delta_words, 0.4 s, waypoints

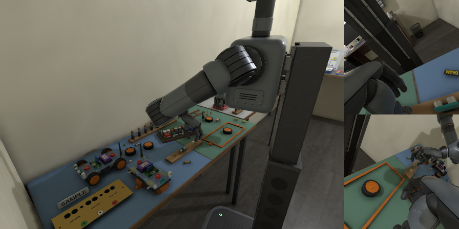R 315 511 1168, 0 100 -1, -59 0 -80, 31, tips 17 14 109, 27 79 110, 6 44 75, -13 40 67. L 93 556 881, 3 100 -3, -87 4 49, 28, tips 17 -24 124, 25 -69 125, 6 -69 125, -13 -41 66. Base. Camera 632, -1 42 91, 100 4 0

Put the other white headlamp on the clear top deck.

R right 0t500500500i500500501m500500500r500500500 L right 19 down 20 away 48 ccw 1 open 1t500500500i500500500m500500501r500500500
